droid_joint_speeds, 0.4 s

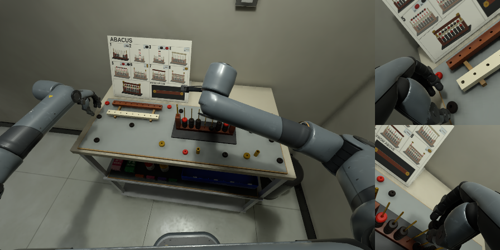R joints 44 44 -52 118 26 -92 76, 572 -89 188, 1 0 -100, 99 -15 1, 17, tips 17 29 124, 25 62 125, 6 62 124, -13 41 61. L joints 29 54 -28 76 58 -50 5, 672 420 70, 1 0 -100, -99 15 -1, 34, tips 17 -22 124, 26 -72 124, 6 -72 124, -13 -40 67. Torso joints 687. Camera 126 -2 635, 61 -2 -79, -3 -100 0

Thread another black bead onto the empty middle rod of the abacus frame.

[-0.04, -0.01, -0.04, -0.05, -0.06, 0.07, 0.01, 0.98, 0.000, 0.000, 0.000, 0.000, 0.000, 0.000, 0.000, 0.000, 0.000, 0.000, 0.000, 0.000, 0.00, 0.00, 0.00, 0.00, 0.00, 0.00, 0.00, 0.64, 0.000, 0.000, 0.000, 0.000, 0.000, 0.000, 0.000, 0.000, 0.000, 0.000, 0.000, 0.000, 0.000]
